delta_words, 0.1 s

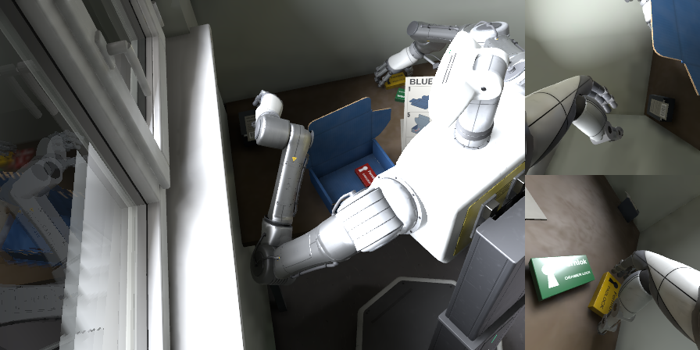R 265 1551 1425, -8 97 25, -98 -3 -19, 102, tips 9 -8 133, 25 110 136, 6 110 135, -12 111 131. L -194 1203 1015, -55 73 41, -43 17 -89, 40, tips 14 -23 134, 25 -79 135, 6 -79 136, -11 -79 131. Base. Camera 2373, -13 82 55, 99 15 0

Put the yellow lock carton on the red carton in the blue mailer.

R right 0 close 7t501505500i500497500m500496500r500496500 L right 0 open 1t500500500i500500500m500501500r500500500 B500500500
